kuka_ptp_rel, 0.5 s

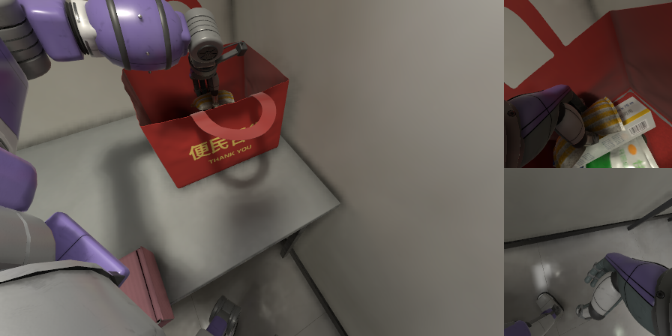R joints 2 47 -52 73 5 -20 140, 28 -304 437, -10 60 -80, 13 -78 -61, 45, tips 15 17 124, 21 77 125, 4 77 125, -13 77 122. L joints 126 66 -108 98 60 -79 95, 535 408 887, -7 -10 -99, -53 -84 12, 21, tips 16 -23 125, 21 -61 126, 4 -57 125, -13 -55 123. Torso joints 387. Base. Head 32 54. Camera 162 38 1256, 50 30 -81, 52 -85 0

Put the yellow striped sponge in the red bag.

R: PTP_REL {A1 -0.01, A2 0.01, A3 0.01, A4 0.05, A5 -0.01, A6 -0.05, A7 0.01}
L: PTP_REL {A1 -4.58, A2 -1.30, A3 -0.22, A4 -5.04, A5 -0.44, A6 5.40, A7 -0.49}
L: GRIP(5.8)
